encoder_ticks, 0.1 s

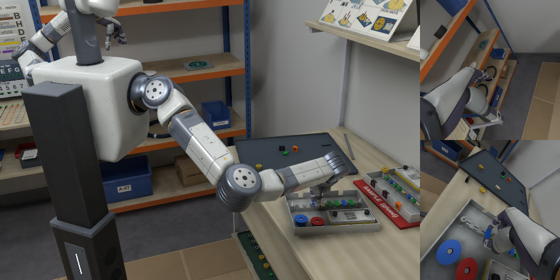R joints -39 49 45 82 94 -68 -68, 286 -629 38, -1 0 -100, 91 42 -1, 12, tips 14 29 124, 15 66 125, 6 45 63, -10 43 56, -22 42 51. L joints 95 57 -58 103 75 -98 40, 552 298 464, 0 0 -100, -100 0 0, 96, tips 15 12 123, 21 -106 124, 4 -106 125, -13 -107 122, -28 -104 102. Torso joints 766. Base. Camera -817 -796 814, 81 40 -44, 41 -91 -6
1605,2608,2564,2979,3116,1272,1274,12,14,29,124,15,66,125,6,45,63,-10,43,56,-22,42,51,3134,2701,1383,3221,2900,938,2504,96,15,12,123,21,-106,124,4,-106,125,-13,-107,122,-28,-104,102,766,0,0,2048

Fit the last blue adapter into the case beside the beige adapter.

1608,2608,2560,2974,3117,1271,1265,0,17,45,120,17,51,121,6,44,63,-11,43,56,-22,42,51,3134,2702,1383,3221,2900,938,2504,96,15,12,123,21,-106,124,4,-106,125,-13,-107,122,-28,-104,102,766,0,0,2048
